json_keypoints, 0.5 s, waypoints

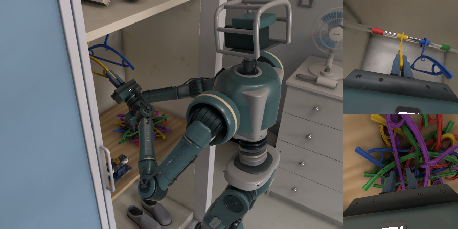R 596 -1 49, 19 -16 -97, -17 -98 13, 28. L 510 218 476, 82 0 58, 0 -100 0, 5. Base. Camera -388 1065 1084, 48 -68 -55, -82 -57 -1
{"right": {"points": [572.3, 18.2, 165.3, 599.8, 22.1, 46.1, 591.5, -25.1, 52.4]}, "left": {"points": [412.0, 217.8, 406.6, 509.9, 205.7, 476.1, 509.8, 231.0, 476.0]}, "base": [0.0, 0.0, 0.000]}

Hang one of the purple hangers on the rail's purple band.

{"right": {"points": [572.5, 18.3, 165.3, 597.4, 8.3, 47.9, 593.8, -11.5, 50.6]}, "left": {"points": [412.0, 217.8, 406.9, 509.8, 196.2, 476.5, 509.7, 240.5, 476.3]}, "base": [0.0, 0.1, 0.000]}
